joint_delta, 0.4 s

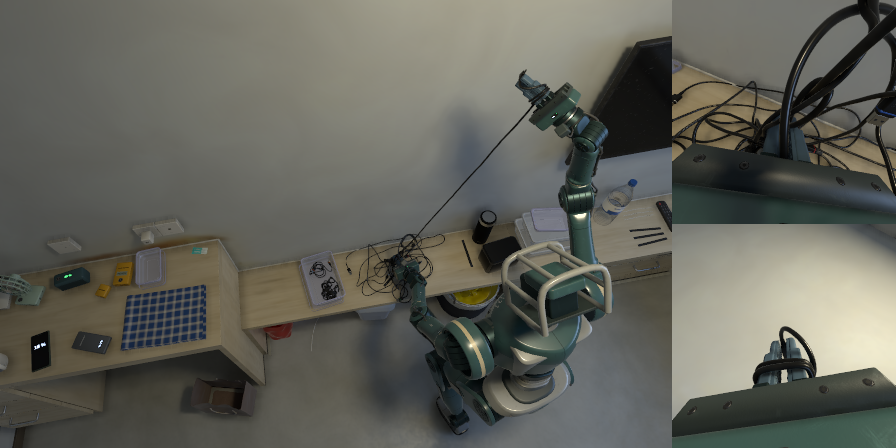R joints 132 6 -27 52 46 -60 -64, 457 -77 1202, 80 47 37, -23 -33 92, 9. L joints 37 3 -72 29 -61 -31 127, 627 118 85, 91 0 -41, 1 -100 0, 7. Torso joints 320. Base. Camera -151 631 1998, 48 -15 -86, -40 -91 -7

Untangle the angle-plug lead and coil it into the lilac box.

R514506507483515492478491 L500500498492498506507493 B500500500
